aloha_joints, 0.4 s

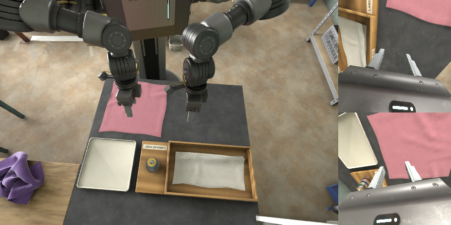R joints 123 17 -115 114 -68 13 111, 502 -143 101, 17 -5 -98, -94 29 -18, 56. L joints 116 10 -110 93 -69 15 -113, 569 72 102, 17 -5 -98, -94 28 -18, 56. Torso joints 583. Camera 859 -79 718, -44 11 -89, 21 98 1
[2.025, 0.174, -1.917, 1.625, -1.210, 0.264, -1.968, 0.51, 2.145, 0.295, -2.003, 1.992, -1.192, 0.232, 1.940, 0.51, 0.583]

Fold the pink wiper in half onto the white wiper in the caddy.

[1.951, 0.011, -1.873, 1.638, -1.234, 0.302, -1.811, 0.51, 2.091, 0.508, -2.026, 2.225, -1.176, 0.195, 1.962, 0.51, 0.583]
